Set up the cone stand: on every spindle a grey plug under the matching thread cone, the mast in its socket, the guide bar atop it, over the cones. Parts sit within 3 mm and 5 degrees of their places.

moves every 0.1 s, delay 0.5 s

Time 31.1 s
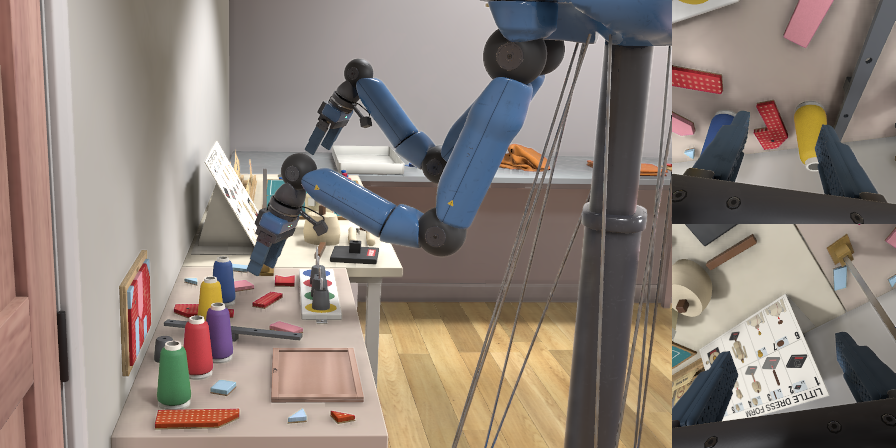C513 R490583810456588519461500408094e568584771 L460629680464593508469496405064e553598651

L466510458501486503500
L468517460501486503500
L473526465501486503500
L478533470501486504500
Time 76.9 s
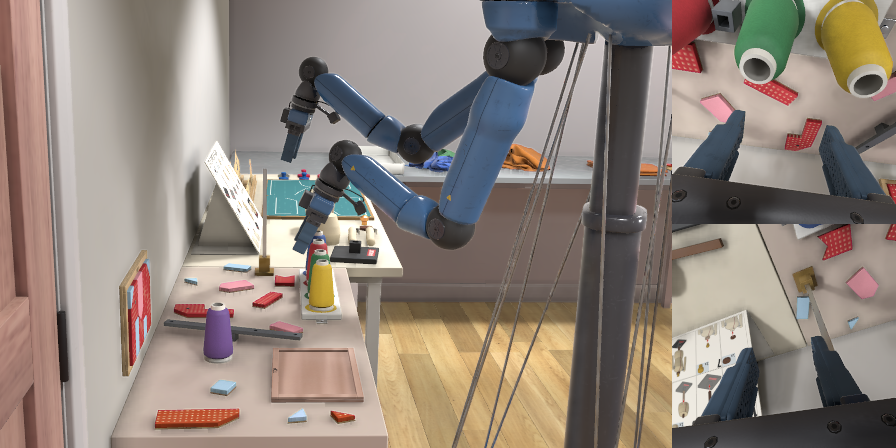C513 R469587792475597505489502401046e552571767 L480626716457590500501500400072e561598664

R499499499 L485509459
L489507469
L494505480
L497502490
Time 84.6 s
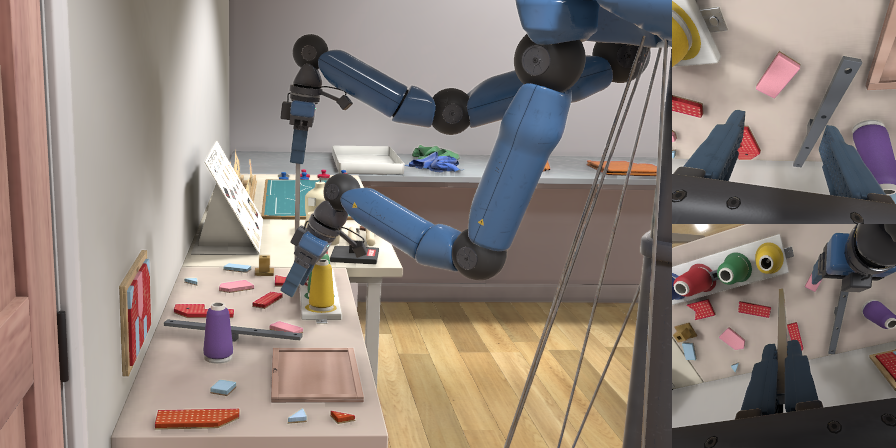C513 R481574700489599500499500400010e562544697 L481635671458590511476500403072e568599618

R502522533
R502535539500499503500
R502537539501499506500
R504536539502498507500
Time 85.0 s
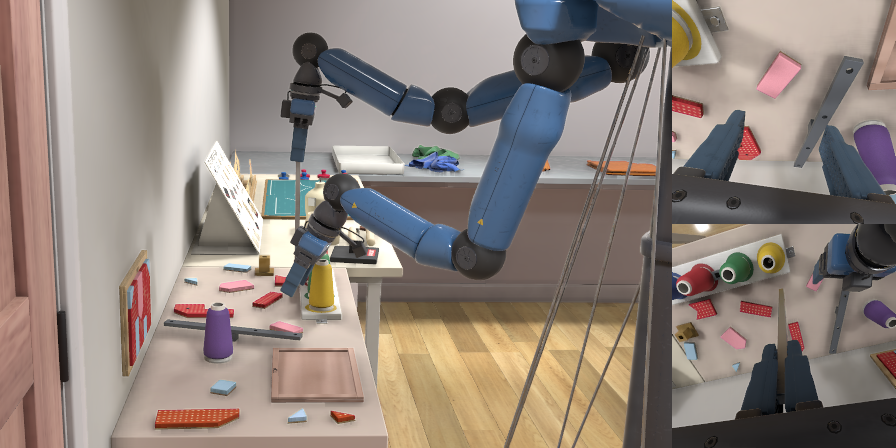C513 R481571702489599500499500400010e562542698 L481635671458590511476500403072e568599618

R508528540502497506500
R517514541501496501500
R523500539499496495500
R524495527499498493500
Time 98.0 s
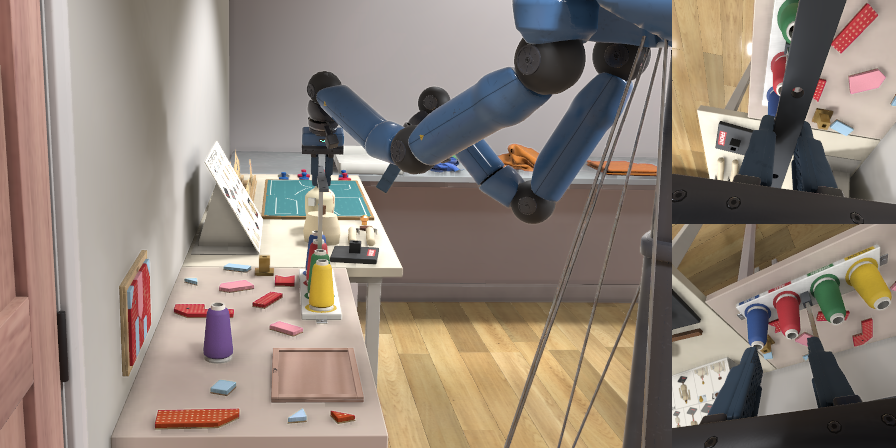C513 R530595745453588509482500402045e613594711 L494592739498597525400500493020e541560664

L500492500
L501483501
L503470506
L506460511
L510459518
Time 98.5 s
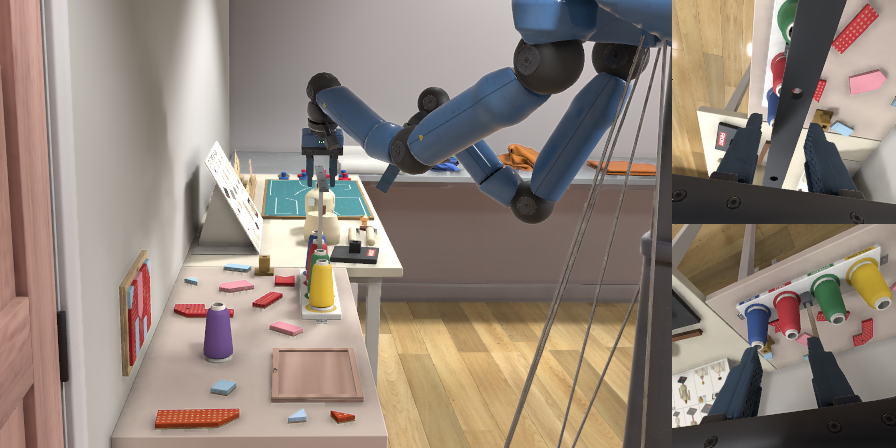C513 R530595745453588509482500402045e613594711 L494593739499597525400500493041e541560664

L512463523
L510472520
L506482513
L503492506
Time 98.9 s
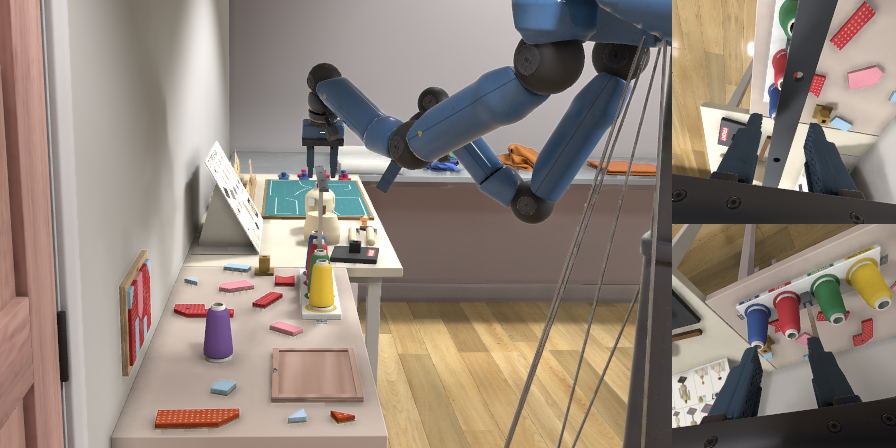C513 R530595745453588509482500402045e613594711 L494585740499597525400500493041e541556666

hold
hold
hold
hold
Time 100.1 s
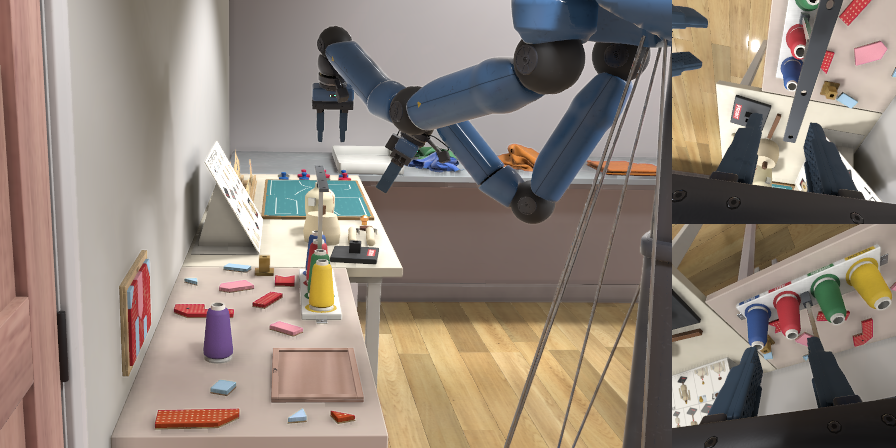C513 R530595745453588509482500402045e613594711 L499568750499597525400500493041e541542674

hold
hold
hold
hold
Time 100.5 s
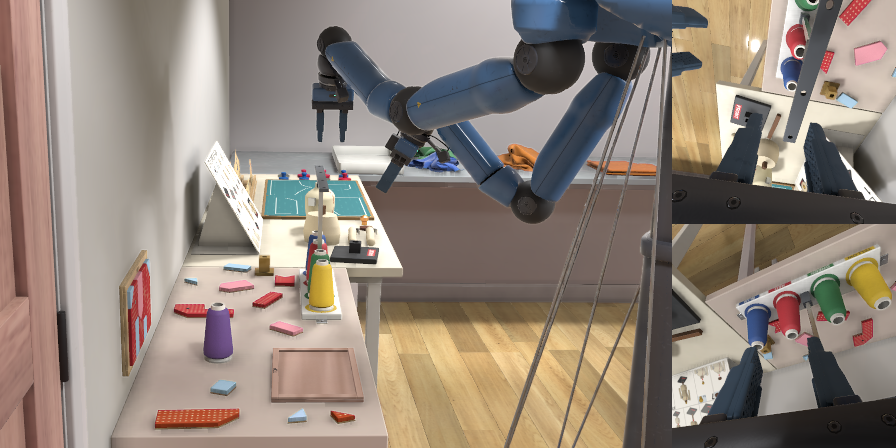C513 R530595745453588509482500402045e613594711 L499568750499597525400500493041e541542674

done
